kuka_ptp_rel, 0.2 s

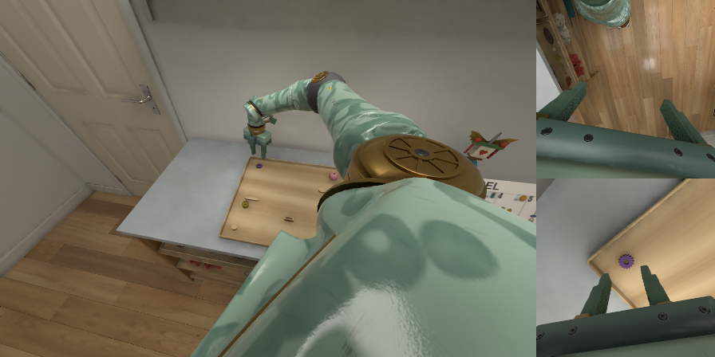R joints 91 59 -119 59 -95 73 66, 483 -543 79, -1 0 -100, -100 0 1, 44. L joints 136 61 -109 125 154 -115 99, 349 264 376, 0 0 -100, 0 100 0, 110. Torso joints 383. Base. Head -55 48. Camera 96 -65 598, 38 -55 -74, -82 -57 0

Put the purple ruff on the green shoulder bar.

R: PTP_REL {A1 -2.07, A2 -1.00, A3 0.60, A4 -1.53, A5 0.96, A6 -1.41, A7 -0.07}
